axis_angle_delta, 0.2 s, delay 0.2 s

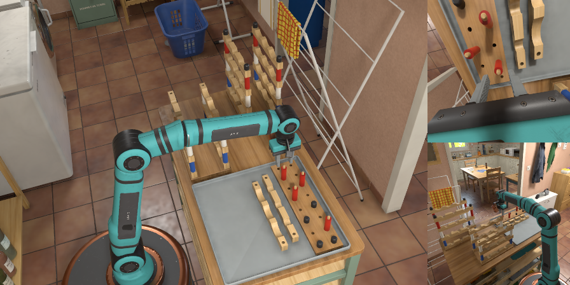R 722 205 963, 0 0 -100, -95 -33 0, 42. Base. Camera 610 -987 2300, -9 70 -71, 100 4 -8

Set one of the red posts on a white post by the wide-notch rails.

position: 0.0 0.0 -0.9; rotation: -0.26 -0.97 0.00 0.1
base: 0.0 0.0 0.0
